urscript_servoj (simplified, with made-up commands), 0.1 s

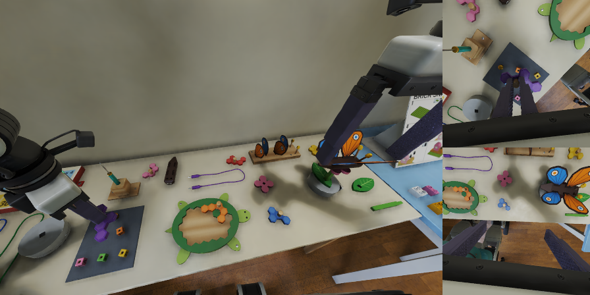R joints 144 63 -106 120 -53 105 -121, 309 -270 310, 0 0 -100, 0 -100 0, 128. L joints 96 74 -88 134 -84 95 23, 320 286 128, 1 1 -100, -61 -80 -1, 13. Torso joints 287. Base. Camera 151 -7 500, 71 -6 -70, -8 -100 0
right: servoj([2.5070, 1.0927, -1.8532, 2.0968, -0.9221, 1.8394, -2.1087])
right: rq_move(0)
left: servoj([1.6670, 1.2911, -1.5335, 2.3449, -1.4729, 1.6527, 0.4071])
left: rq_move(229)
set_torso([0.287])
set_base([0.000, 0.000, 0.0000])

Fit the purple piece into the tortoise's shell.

right: servoj([2.5066, 1.0942, -1.8535, 2.0974, -0.9232, 1.8388, -2.1095])
left: servoj([1.7049, 1.1435, -1.5666, 2.4382, -1.4370, 1.6067, 0.9064])
left: rq_move(255)
set_base([0.000, 0.000, 0.0001])
